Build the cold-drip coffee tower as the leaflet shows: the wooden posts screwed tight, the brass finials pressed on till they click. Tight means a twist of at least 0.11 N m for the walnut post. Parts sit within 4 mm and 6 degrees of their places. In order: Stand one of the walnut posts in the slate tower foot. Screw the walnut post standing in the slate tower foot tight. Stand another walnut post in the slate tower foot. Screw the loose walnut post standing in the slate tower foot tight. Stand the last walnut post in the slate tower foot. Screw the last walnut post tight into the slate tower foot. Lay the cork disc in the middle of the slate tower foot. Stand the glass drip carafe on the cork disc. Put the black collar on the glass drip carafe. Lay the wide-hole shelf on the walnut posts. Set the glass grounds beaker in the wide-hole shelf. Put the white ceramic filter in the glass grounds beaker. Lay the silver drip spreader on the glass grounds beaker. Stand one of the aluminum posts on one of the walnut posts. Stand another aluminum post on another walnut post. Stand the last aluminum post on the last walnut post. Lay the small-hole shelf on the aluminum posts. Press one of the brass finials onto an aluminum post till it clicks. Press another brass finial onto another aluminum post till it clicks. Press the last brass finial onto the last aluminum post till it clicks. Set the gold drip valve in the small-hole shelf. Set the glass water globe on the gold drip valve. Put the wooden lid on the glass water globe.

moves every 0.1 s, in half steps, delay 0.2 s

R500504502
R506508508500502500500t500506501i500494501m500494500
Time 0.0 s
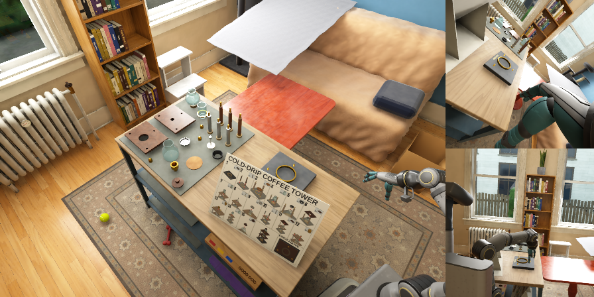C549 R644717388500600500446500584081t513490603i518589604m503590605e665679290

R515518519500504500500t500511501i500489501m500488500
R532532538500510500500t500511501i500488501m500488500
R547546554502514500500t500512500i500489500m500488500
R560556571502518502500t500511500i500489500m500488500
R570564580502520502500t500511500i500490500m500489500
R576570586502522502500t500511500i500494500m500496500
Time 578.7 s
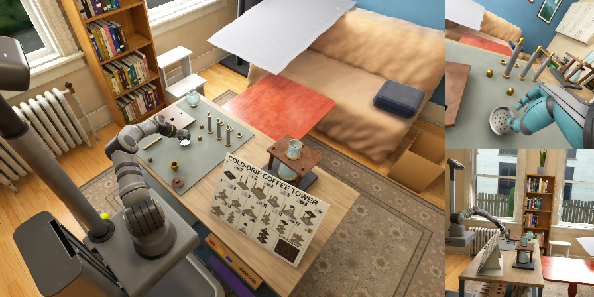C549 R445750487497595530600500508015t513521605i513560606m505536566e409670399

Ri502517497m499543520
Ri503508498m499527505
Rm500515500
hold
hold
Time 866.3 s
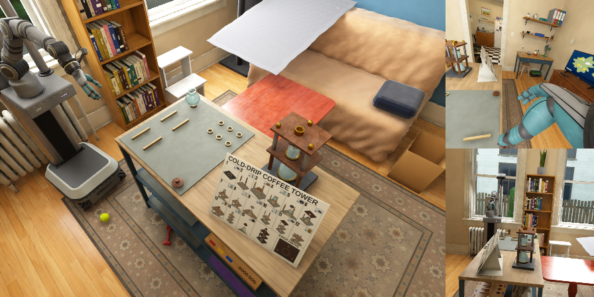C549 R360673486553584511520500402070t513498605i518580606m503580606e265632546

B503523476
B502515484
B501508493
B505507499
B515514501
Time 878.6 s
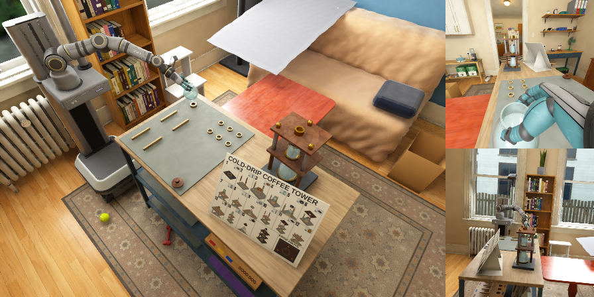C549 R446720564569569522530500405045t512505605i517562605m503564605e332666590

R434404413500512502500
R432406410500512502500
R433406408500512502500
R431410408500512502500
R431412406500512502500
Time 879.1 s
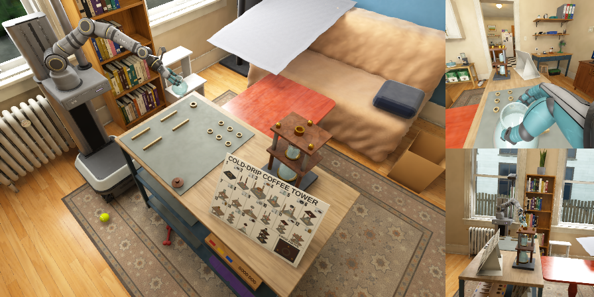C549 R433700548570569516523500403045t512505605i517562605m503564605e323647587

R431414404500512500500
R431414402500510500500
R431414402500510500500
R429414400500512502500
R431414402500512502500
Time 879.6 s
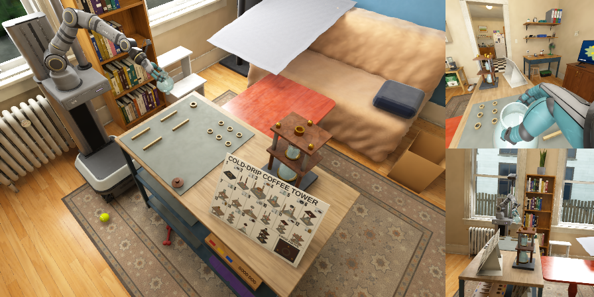C549 R418682530571569511515500401045t512505605i517562605m503564605e312634580

R431414402500512502500
R431412400500512500500
R431410400500512500500
R431410398500512500500
R435412405500510500500
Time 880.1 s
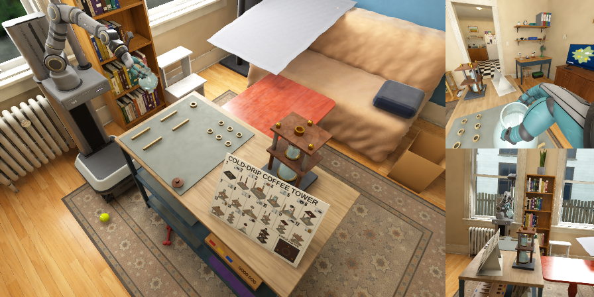C549 R403665512572570505507500400045t512505605i517562605m503564605e302626573

R442420413500510500500
R454432426498508500500
R467450442
R482466459
R495480476500502500500
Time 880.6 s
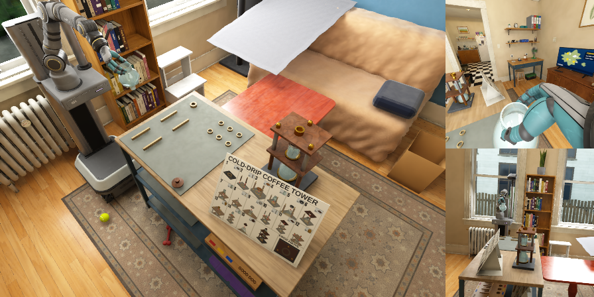C549 R390649496572569501500500400045t512505605i517562605m503564605e297624568

hold
hold
hold
B500499500
B499493500
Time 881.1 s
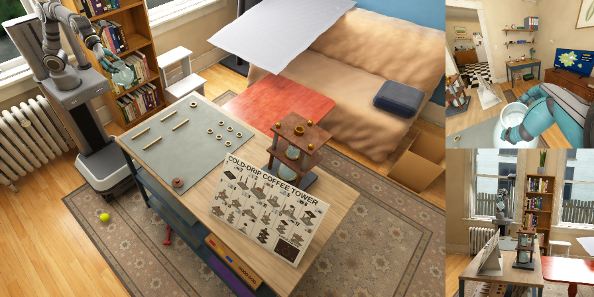C549 R388647493572569500499500400045t512505605i517562605m503564605e296624567

B496480500
R503496488 B493465501
B491452501
B490443502
B489437502
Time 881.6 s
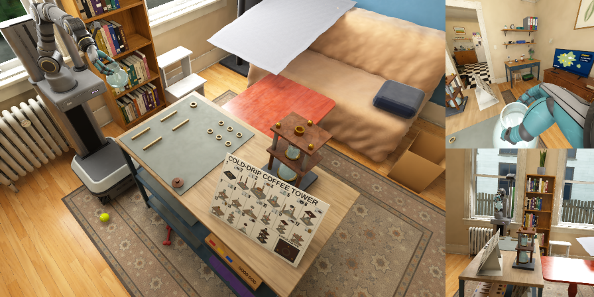C549 R378646487572569500499500400045t512505605i517562605m503564605e286624560

B488435502
B489438501
B490446501
B492457501
B494470501
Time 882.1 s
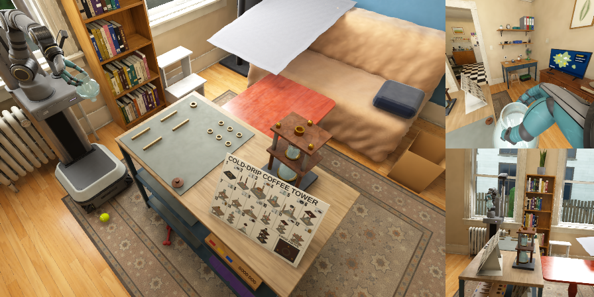C549 R353646468572569500500500400045t512505605i517562605m503564605e261624542

B497484501
B499492504
B500492511
B499484521
B499476532
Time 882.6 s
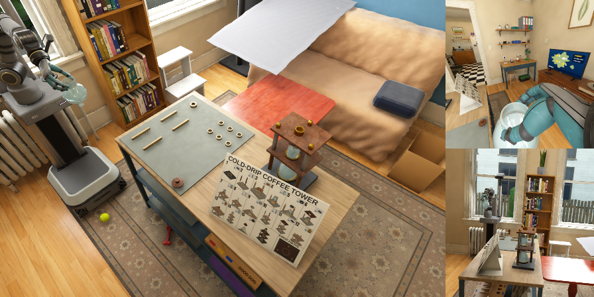C549 R348647465572569501501500400045t512505605i517562605m503564605e254624536

B499468542
B499461551
B498454559
B499449567
B499444574
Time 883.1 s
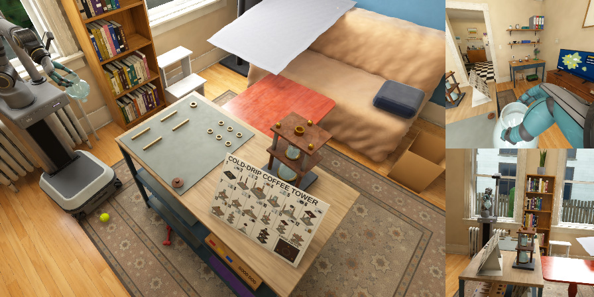C549 R347647473571569512516500401045t512505605i517562605m503564605e244624529

B500440579
B499437583
B500435586
B500433588
R501494520 B500433588
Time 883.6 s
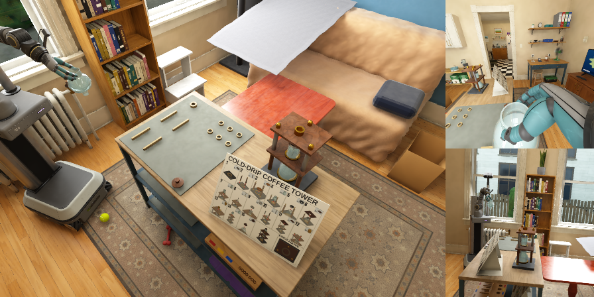C549 R345647484565569531542501409045t512505605i517562605m503564605e228623514

B500434587
B500435585
R506502500 B500437582
B499441577
B499446570
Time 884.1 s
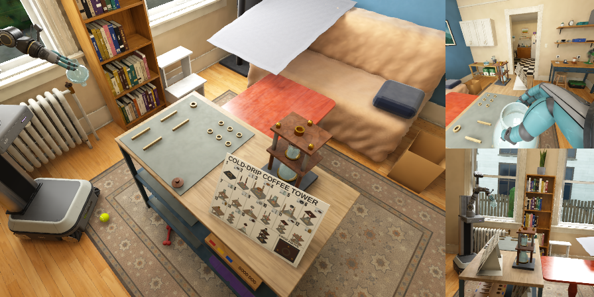C549 R336646500553569549568500426045t512505605i517562605m503564605e217623492

B499452563
R506500504 B499458556
B499464548
B499471538
B499479527
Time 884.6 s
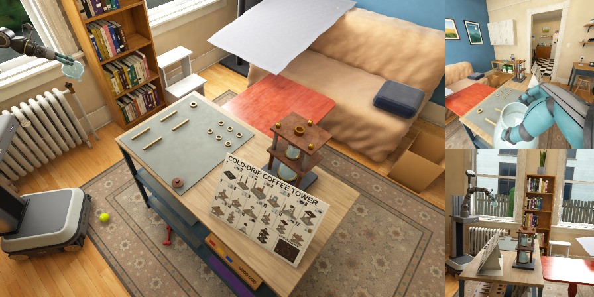C549 R328647509541569559582500442045t512505605i517562605m503564605e213623475

R506502504 B499487517
B499494509
B500492510
B501483519
B503469534
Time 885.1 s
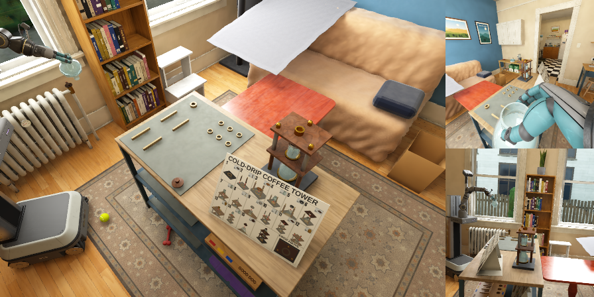C549 R325647512538569561585500448045t512505605i517562605m503564605e213623470

B505456548
B507446559
B508439568
B509434574
B510430578
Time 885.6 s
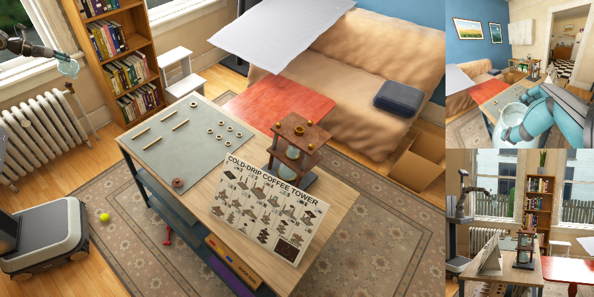C549 R322647513527569567593500463045t512505605i517562605m503564605e218623453

B510430578
B509433575
B508439569
B507446560
B506456549
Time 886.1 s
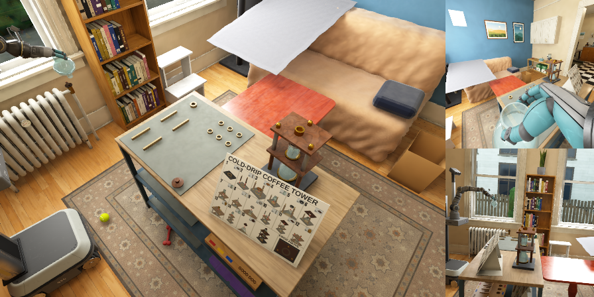C549 R315647516508570571599500488045t512505605i517562605m503564605e230623431

R500496494 B504468536
B502481522
B500491508
B500489501
R498500500 B501477499
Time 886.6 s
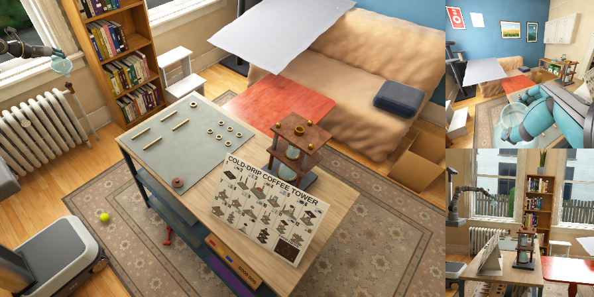C549 R313647517500569572600500500045t512505605i517562605m503564605e238622420

B502462499
R510500491500498502500 B503450499
B504441499
B505436499
B506434499
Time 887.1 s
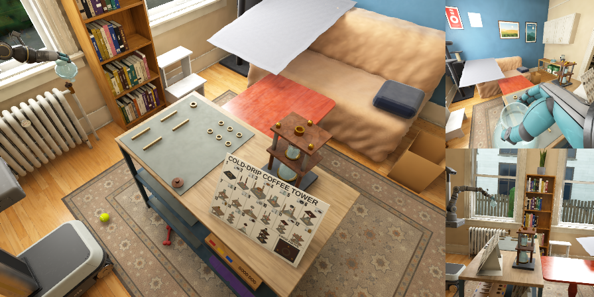C549 R327647504500569572600500500045t512505605i517562605m503564605e253622407

B506435500
B506440500
B506450500
B505462500
R505502510 B503476500
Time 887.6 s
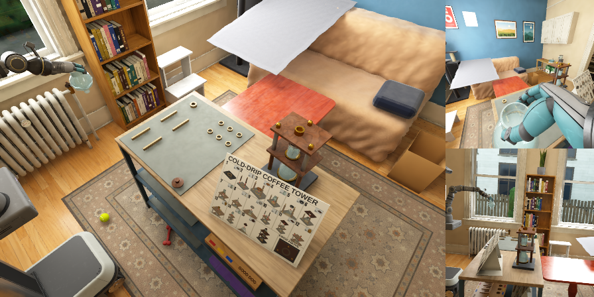C549 R351647483500569572600501500045t512505605i517562605m503564605e277622389

B502489500
B503495500
B506492500
B508486500
R518502505 B511479499
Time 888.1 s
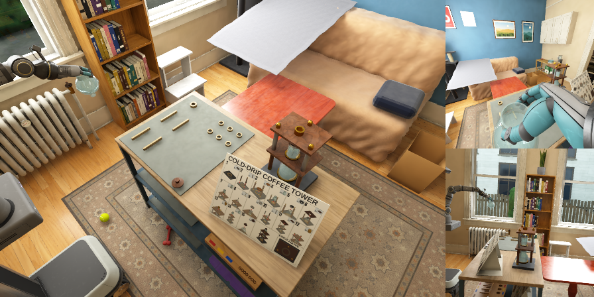C549 R356646480500570572600500500045t512505605i517562605m503564605e283623386

R520504509500502500500 B514473499
R519502515 B517467500
B518462500
R514494509 B520457500
B523453499
